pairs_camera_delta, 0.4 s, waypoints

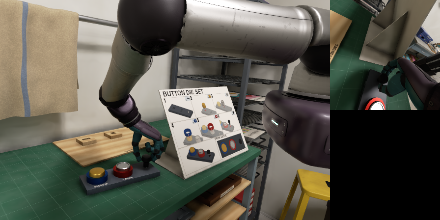R -61 152 724, -8 97 22, 93 0 36, 30, tips 15 24 124, 24 69 126, 6 70 125, -10 40 65, -21 39 59. Base. Camera 369, 7 -97 -22

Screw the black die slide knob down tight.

position x=+0 y=-1 z=+0 rotation rx=+0.0 ry=+6.3 rz=+1.1 grip=-20 thumb thumb_x=+1 thumb_y=+15 thumb_z=-4 index index_x=-1 index_y=-9 index_z=-3 middle middle_x=+0 middle_y=-8 middle_z=-3 ring ring_x=+0 ring_y=+0 ring_z=-2 little little_x=+0 little_y=+0 little_z=-1
